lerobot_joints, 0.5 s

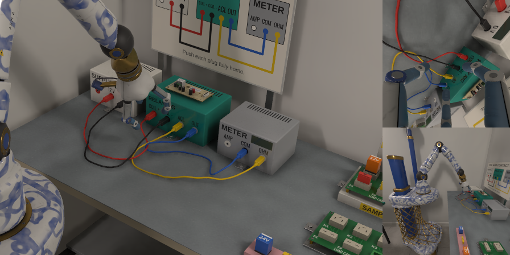R joints -30 30 -33 119 63 16 -53, 570 20 106, 45 0 -89, 89 -1 45, 73, tips 0 -45 147, 39 22 147, -38 22 147. Torso joints 530. Base. Camera -469 -754 863, 72 45 -53, 55 -83 6
{"j1.pos": -30.2, "j2.pos": 30.3, "j3.pos": -32.9, "j4.pos": 118.9, "j5.pos": 62.9, "j6.pos": 15.7, "j7.pos": -53.4, "grip.pos": 51, "thumb_x.pos": 0.0, "thumb_y.pos": -45.2, "thumb_z.pos": 147.1, "index_x.pos": 38.6, "index_y.pos": 22.1, "index_z.pos": 146.7, "middle_x.pos": -38.1, "middle_y.pos": 22.0, "middle_z.pos": 146.9, "t1.pos": 529.6, "forward.pos": 0.0, "left.pos": 0.0, "turn_left.pos": 0.0}

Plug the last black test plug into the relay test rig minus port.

{"j1.pos": -49.1, "j2.pos": 27.8, "j3.pos": -56.8, "j4.pos": 115.2, "j5.pos": 35.4, "j6.pos": 42.6, "j7.pos": -26.5, "grip.pos": 52, "thumb_x.pos": 0.0, "thumb_y.pos": -45.4, "thumb_z.pos": 147.1, "index_x.pos": 38.6, "index_y.pos": 22.5, "index_z.pos": 146.6, "middle_x.pos": -38.2, "middle_y.pos": 21.7, "middle_z.pos": 146.9, "t1.pos": 529.6, "forward.pos": 0.0, "left.pos": 0.0, "turn_left.pos": 0.0}
